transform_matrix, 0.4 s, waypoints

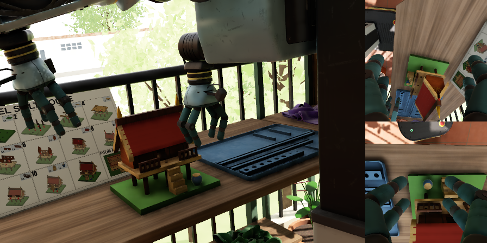R 300 -43 156, 0 1 -100, 18 98 1, 51, tips 19 -33 131, 19 33 131, -19 33 131, -19 -33 131. L 423 277 258, 2 -21 -98, 100 7 0, 112, tips 19 66 131, 19 -66 131, -19 -66 131, -19 66 131. Base. Camera -298 556 398, 73 -65 -23, -68 -73 -11
right matrix: -0.983 0.185 0.004 0.300 0.185 0.983 0.009 -0.043 -0.003 0.010 -1.000 0.156; gripper: 0.051; thumb: 0.019 -0.033 0.131; index: 0.019 0.033 0.131; middle: -0.019 0.033 0.131; ring: -0.019 -0.033 0.131
left matrix: -0.072 0.997 0.017 0.423 0.974 0.074 -0.213 0.277 -0.214 0.001 -0.977 0.258; gripper: 0.112; thumb: 0.019 0.066 0.131; index: 0.019 -0.066 0.131; middle: -0.019 -0.066 0.131; ring: -0.019 0.066 0.131
base: 0.000 0.000 0.000

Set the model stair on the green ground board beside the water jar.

right matrix: -0.981 0.193 -0.007 0.299 0.193 0.981 0.006 -0.045 0.008 0.004 -1.000 0.156; thumb: 0.019 -0.034 0.131; index: 0.019 0.034 0.131
left matrix: -0.079 0.997 0.018 0.424 0.974 0.081 -0.213 0.277 -0.214 0.001 -0.977 0.258; gripper: 0.111; index: 0.019 -0.065 0.131; middle: -0.019 -0.065 0.131
